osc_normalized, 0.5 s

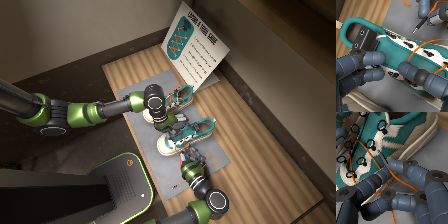R 510 -69 98, 41 66 -62, 72 -66 -22, 0, tips 0 -8 145, 12 4 144, -12 -21 97. L 524 19 129, 61 -39 -69, -79 -29 -54, 14, tips 0 16 130, 12 -15 131, -12 -16 130. Base. Camera 361 -136 800, 19 37 -91, 89 -45 0

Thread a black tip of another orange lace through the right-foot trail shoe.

[0.013, 0.027, 0.000, -0.026, -0.059, 0.042, 1.00, 0.000, 0.000, 0.000, 0.000, 0.000, 0.000, 0.000, 0.000, 0.000, 0.004, -0.027, -0.042, 0.179, 0.116, 0.014, 0.77, 0.000, 0.000, 0.000, 0.000, 0.000, 0.000, 0.000, 0.000, 0.000, 0.000, 0.000, 0.000]
